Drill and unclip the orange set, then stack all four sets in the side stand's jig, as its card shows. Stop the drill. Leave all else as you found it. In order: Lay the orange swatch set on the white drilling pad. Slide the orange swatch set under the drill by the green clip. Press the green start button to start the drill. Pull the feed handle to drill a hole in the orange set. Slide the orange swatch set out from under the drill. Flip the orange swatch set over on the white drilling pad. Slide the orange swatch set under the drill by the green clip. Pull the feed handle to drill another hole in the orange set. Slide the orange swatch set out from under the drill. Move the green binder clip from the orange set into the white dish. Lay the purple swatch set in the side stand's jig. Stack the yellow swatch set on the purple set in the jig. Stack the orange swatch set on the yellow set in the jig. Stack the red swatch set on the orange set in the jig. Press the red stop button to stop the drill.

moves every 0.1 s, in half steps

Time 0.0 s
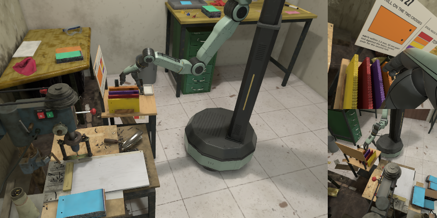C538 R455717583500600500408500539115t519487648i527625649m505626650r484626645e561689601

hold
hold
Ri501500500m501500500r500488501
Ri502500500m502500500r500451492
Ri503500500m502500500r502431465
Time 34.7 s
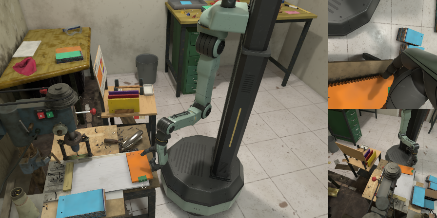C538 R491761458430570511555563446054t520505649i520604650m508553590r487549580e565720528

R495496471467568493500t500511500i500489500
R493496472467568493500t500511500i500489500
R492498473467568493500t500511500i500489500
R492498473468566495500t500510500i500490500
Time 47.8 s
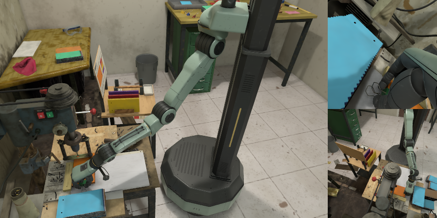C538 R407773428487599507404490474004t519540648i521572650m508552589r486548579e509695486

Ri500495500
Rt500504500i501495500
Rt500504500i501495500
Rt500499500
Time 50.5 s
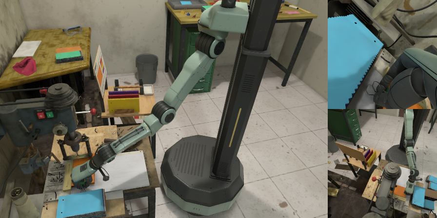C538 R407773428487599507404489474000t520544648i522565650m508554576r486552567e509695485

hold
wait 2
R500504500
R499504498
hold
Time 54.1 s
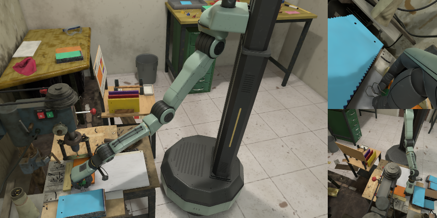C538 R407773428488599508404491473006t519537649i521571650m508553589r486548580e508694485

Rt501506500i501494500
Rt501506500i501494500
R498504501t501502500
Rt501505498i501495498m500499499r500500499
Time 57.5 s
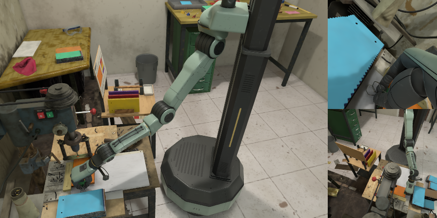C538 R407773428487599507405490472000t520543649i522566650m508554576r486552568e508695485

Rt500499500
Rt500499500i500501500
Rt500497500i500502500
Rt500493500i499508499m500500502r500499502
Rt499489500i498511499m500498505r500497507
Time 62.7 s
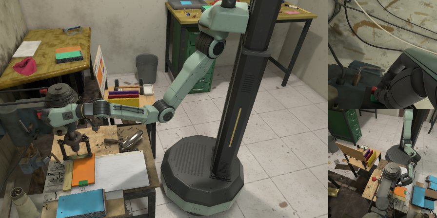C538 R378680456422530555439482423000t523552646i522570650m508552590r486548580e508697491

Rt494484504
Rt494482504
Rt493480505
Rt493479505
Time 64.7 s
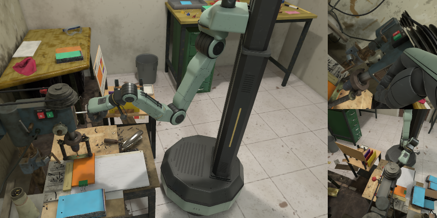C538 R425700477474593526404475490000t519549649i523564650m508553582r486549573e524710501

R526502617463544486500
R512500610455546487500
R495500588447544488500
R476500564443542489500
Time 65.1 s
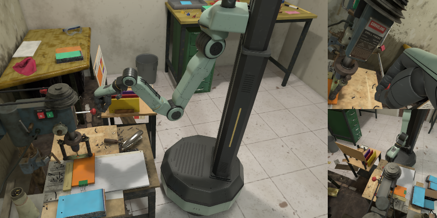C538 R428700497486599495405488529000t519549649i523564650m508553582r486549573e522711511

R461502541439538490500i500497499
R450508527437534491500
R440514517435530492500
R436520512437528491500
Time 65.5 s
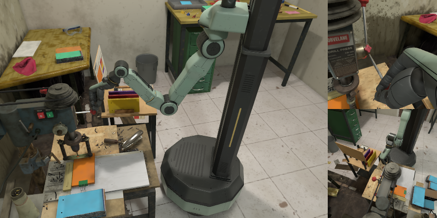C538 R416702501486587452416515552000t519549649i522564650m508553582r486549573e516709520

R440524511441526490500
R449522509450524491500
R464516506465518494500
R477510503478512497500
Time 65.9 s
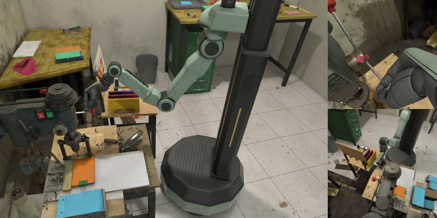C538 R406705501481567428426538555000t519549649i522564650m508553582r486549573e513707526

Rt501502498i501498499
R498502501
Rt500502499
R500500500
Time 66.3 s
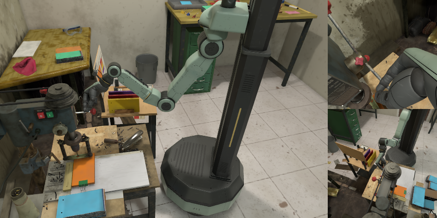C538 R405706502480566427427539556000t519548648i523564650m508553582r486549573e513707527

hold
hold
Rt500503499
R500500497
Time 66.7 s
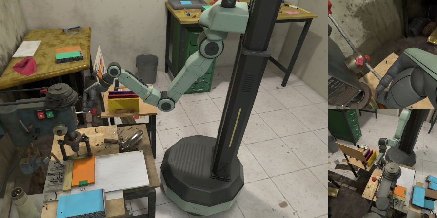C538 R405706501480566427427539556000t519549648i523564650m508553582r486549573e513707526

Ri500497499
hold
hold
hold
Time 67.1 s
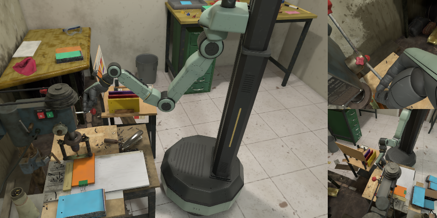C538 R405706501480566427427539556000t519549648i523564650m508553582r486549573e513707526

hold
hold
hold
hold
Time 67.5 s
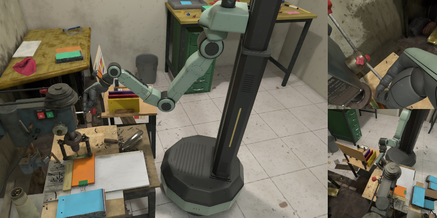C538 R405706501480566427427539556000t519549648i523564650m508553582r486549573e513707526

hold
hold
hold
hold
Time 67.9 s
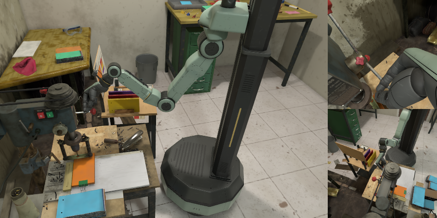C538 R405706501480566427427539556000t519549648i523564650m508553582r486549573e513707526

hold
hold
hold
hold
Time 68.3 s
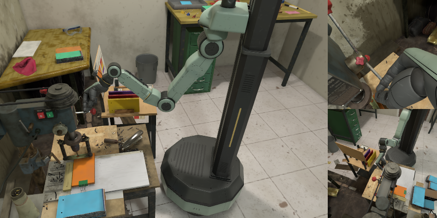C538 R405706501480566427427539556000t519549648i523564650m508553582r486549573e513707526

hold
hold
hold
hold
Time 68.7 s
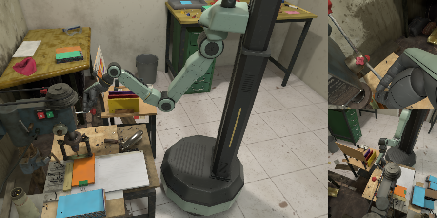C538 R405706501480566427427539556000t519549648i523564650m508553582r486549573e513707526

hold
hold
hold
hold
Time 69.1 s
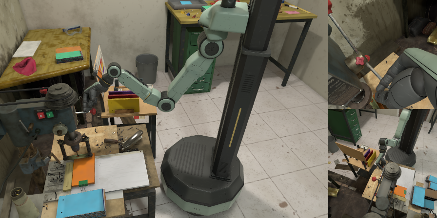C538 R405706501480566427427539556000t519549648i523564650m508553582r486549573e513707526

hold
hold
hold
hold
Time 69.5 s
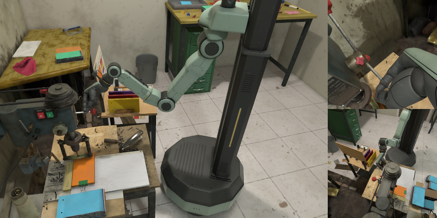C538 R405706501480566427427539556000t519549648i523564650m508553582r486549573e513707526

hold
hold
hold
hold
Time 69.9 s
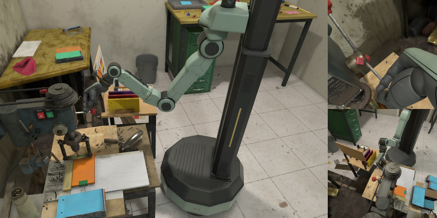C538 R405706501480566427427539556000t519549648i523564650m508553582r486549573e513707526

hold
hold
hold
hold
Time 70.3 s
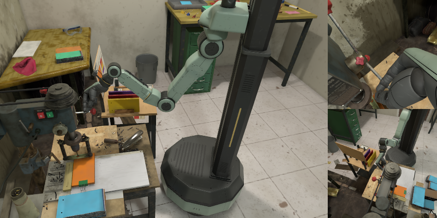C538 R405706501480566427427539556000t519549648i523564650m508553582r486549573e513707526

hold
hold
hold
hold
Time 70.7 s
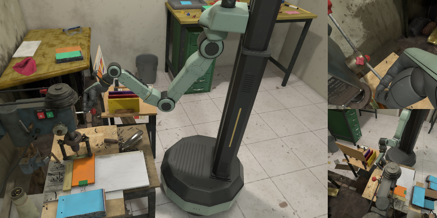C538 R405706501480566427427539556000t519549648i523564650m508553582r486549573e513707526

hold
hold
hold
hold
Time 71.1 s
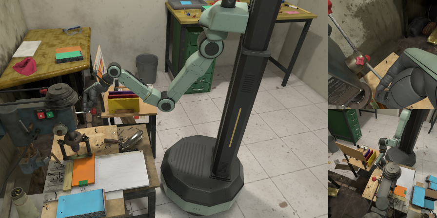C538 R405706501480566427427539556000t519549648i523564650m508553582r486549573e513707526

hold
hold
hold
hold
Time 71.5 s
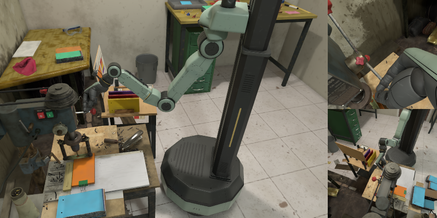C538 R405706501480566427427539556000t519549648i523564650m508553582r486549573e513707526

hold
R498516501
R496534501498500501500
R493550501494502505500
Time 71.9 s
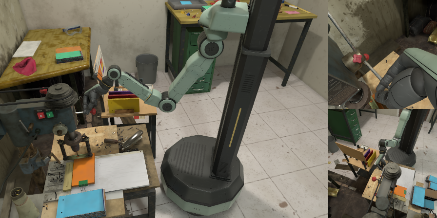C538 R404710501479565427426539555000t519549648i523564650m508553582r486549573e514708526

R490560500490504510500
R483568498487504513500i500499500
R475570494485504514500
R467568493484504515500
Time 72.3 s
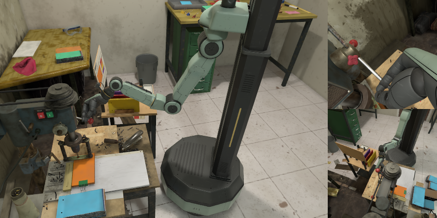C538 R399724500472555421424537553000t519548648i523563650m508553582r486549573e522712527

R457562490484504515500
R449554489485504514500
R443546486485504514500t500503499
R443536486485502514500
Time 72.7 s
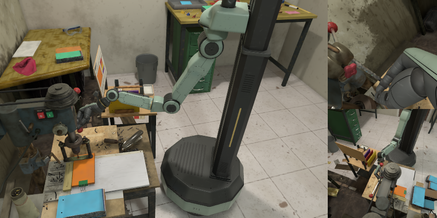C538 R388734498465542416420534550000t519547648i523562650m508553582r486549573e521711527

R447526488489502511500
R456516489492502509500t500503499i500501500
R461508490493502508500
R461506490492500506500
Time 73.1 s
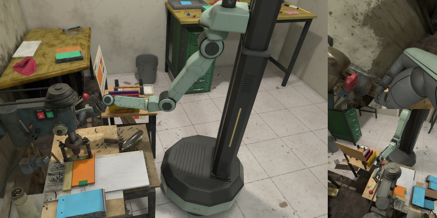C538 R379737496462534414418531549000t518545648i523559648m508553582r486549573e514708527

R460502488492498506500t501504498
R459500486494498505500i500505501
R459496486494500505500
R459492486495498507500i500507502
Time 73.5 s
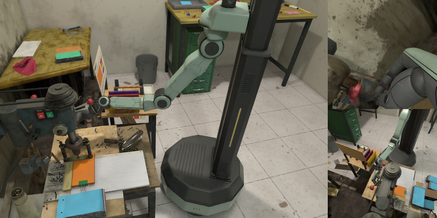C538 R373737495461528412417531547000t519544648i524558648m508553582r486549573e507704528

R462490487495498507500t501505499
R465488487495498507500t500505499
R467486487497498505500
R472484487498498507500t500504498i499508502
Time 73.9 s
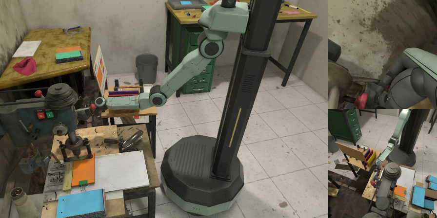C538 R366735494460522411415528545000t518544648i524558648m508553582r486549573e501699528

R476484488498498507500
R476484488499498506500i500507502
R474482490498498507500
R476482488498498507500
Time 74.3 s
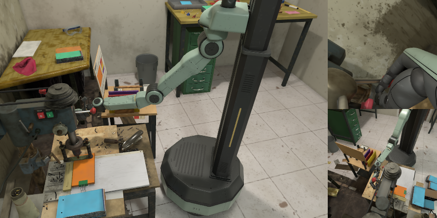C538 R363734493459519411414525545000t518544647i524558647m508553582r486549573e496696528

R477482490499498506500
R480480490499498506500
Rt501504499
Ri500511504
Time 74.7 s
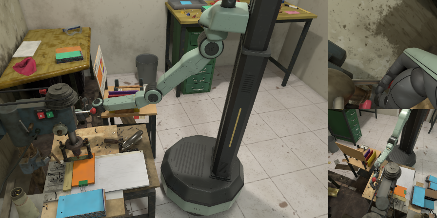C538 R362734493458518411414523545000t518542648i524556647m508553582r486549573e494694528

Rt501504499
hold
hold
Rt500504499
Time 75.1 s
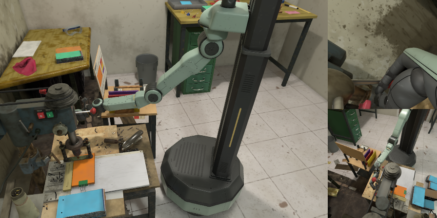C538 R362734493458517411414523545000t518542648i525556647m508553582r486549573e494694528

hold
Rt500503499i499512504
hold
R493482491502496499500t500502499i499514504m500500501
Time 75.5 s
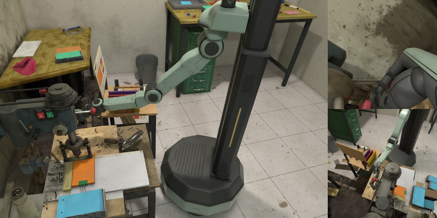C538 R362734493458518411414523545000t518542648i524556647m508553582r486549573e494694528

R508490494504496492500t500495500i499521505m500500503r500499503
R524500499506498488500t500487500i498528505m500500506r500499506
R541508504509500485500t500485501i497525503m500500506r500499506
R551510511510500487500t500491500i497517500
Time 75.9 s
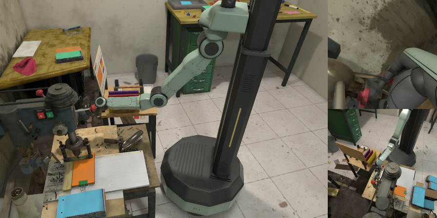C538 R369736493460526412416529546017t518529648i522578650m508553589r487548579e502700527

R557504514513500487500t501498500i498511500
R564496516515500486500t501501500i498509500
R570486519515500486500t501502501
R570474519515500486500i498505501
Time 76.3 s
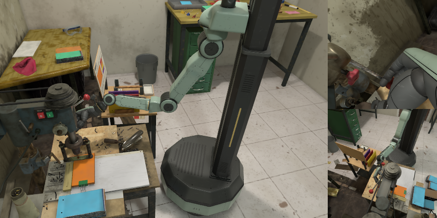C538 R385736497463539416420534550019t519529648i520581649m508553589r487548580e516709527

R569460517516498485500
R564446516518496484500t500502500
R558438516518496484500
R548428513518496484500i498505501
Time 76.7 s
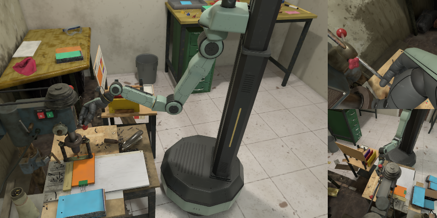C538 R399726500470554421424537554017t519531649i520581650m508553589r487548580e524713527

R537422512518496484500
R525422509516494485500t501501500i499502500
R518426504515494486500
R520430487522490493500i499499499
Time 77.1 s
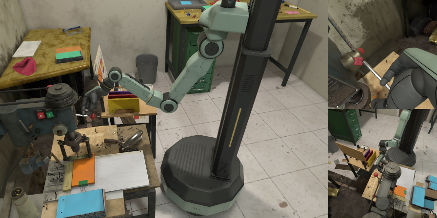C538 R405710501479566428426537556017t519532649i520584651m508553589r487548580e517709526

R529440465534486501500i500499499
R539464436545480508500i500499500
R549490411553474512500i500500501
R551520399550470515500
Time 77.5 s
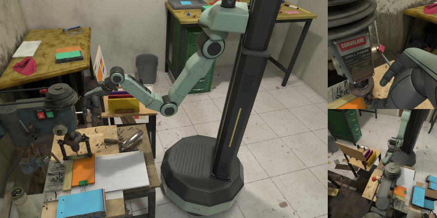C538 R414705486484586452415513552017t520532649i520584651m508553589r487548580e515708517

R546544396543470512500
R534562397537472512500
R525574399531472511500
R515582405527470509500
